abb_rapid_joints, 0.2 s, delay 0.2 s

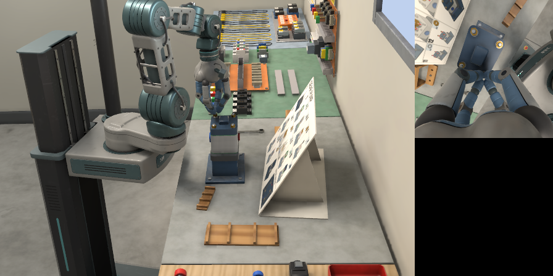R joints 20 -96 -17 133 11 66 -106, 303 148 1004, 6 -5 -100, -99 14 -7, 6, tips 0 -12 158, 13 0 158, 0 12 158, -12 0 158. Torso joints 584. Base. Camera 767 -1436 1713, -27 86 -44, 96 27 -5
MoveAbsJ [20.1,-95.6,-17.3,133.2,10.5,65.7,-106.2], vmax, fine, tool0;
g_MoveTo 5.8;
Set_thumb [0.0,-12.3,158.0];
Set_index [12.5,0.0,157.9];
Set_middle [0.0,12.5,158.0];
Set_ring [-12.4,0.0,157.8];
Set_torso [584.4];
Set_base [0.0,0.0,0.0];

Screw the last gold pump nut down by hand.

MoveAbsJ [18.7,-94.6,-17.5,135.1,10.4,64.1,-146.8], vmax, fine, tool0;
g_MoveTo 3.8;
Set_thumb [0.0,-12.0,157.3];
Set_index [11.2,0.0,157.6];
Set_middle [0.0,11.3,156.7];
Set_ring [-11.1,0.0,157.4];
